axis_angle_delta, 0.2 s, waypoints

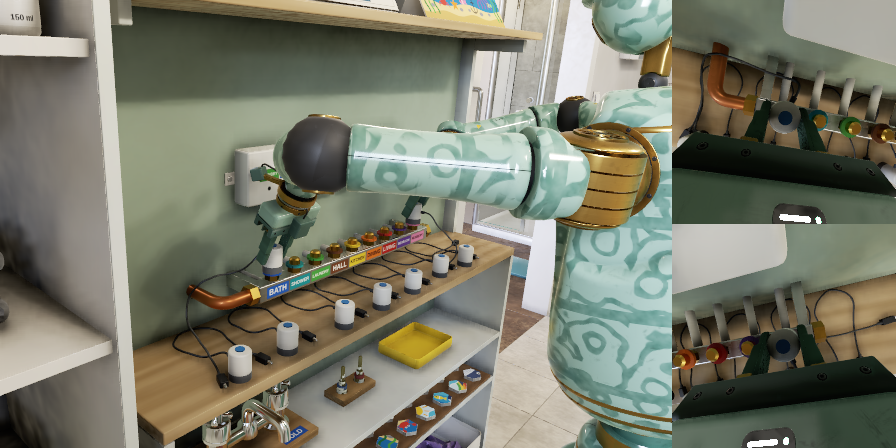R 623 -236 138, 42 1 -91, 1 -100 0, 36. L 616 244 141, 43 0 -90, 1 -100 0, 36. Base. Camera -117 923 515, 62 -73 -30, -75 -66 5

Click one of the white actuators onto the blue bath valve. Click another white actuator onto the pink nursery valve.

right position: 0.0 0.0 0.1; rotation: -0.11 0.92 -0.38 0.4; gripper: 2.6
left position: 0.0 0.0 0.1; rotation: 0.15 0.98 -0.09 0.2; gripper: 2.6
base: 0.0 0.0 0.0
